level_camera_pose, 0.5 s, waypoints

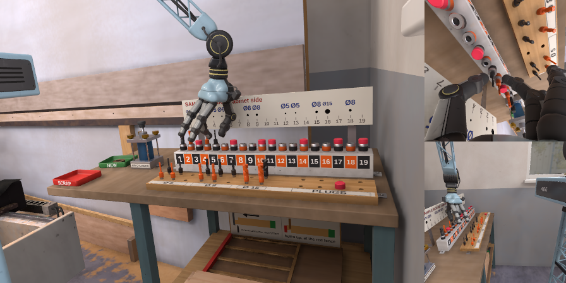R -7 176 1000, -15 98 10, -82 -6 -57, 27, tips 0 -26 175, 30 110 168, 0 25 178, -30 111 168. Base. Camera 311, -2 20 98, 99 10 0
R498544500485598510418494443027t500500500i500500500m500500500r500500500 B500500500

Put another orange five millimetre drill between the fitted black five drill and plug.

R483538482486598511421495438029t500499501i500514489r500513490
